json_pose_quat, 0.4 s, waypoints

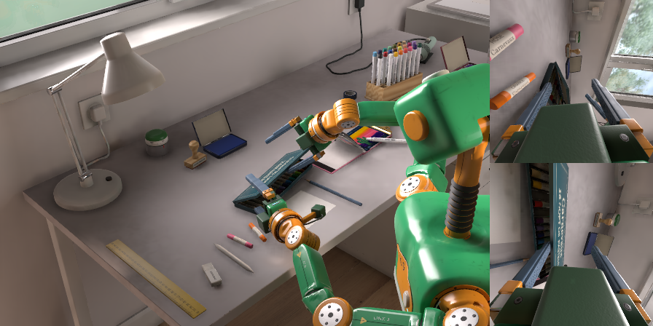R 344 -456 86, 63 -39 -67, 57 -36 74, 80. L 406 -313 65, 43 -90 -12, 19 -4 98, 79. Camera 357 833 858, 5 -85 -52, -100 -3 -5
{"right": {"position": [0.344, -0.456, 0.086], "rotation": [0.353, 0.802, 0.440, 0.197], "gripper": 0.080}, "left": {"position": [0.406, -0.313, 0.065], "rotation": [0.656, 0.715, 0.221, 0.096], "gripper": 0.079}}

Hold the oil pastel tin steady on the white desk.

{"right": {"position": [0.377, -0.477, 0.121], "rotation": [0.353, 0.802, 0.439, 0.199]}, "left": {"position": [0.405, -0.313, 0.062], "rotation": [0.652, 0.719, 0.222, 0.094], "gripper": 0.080}}
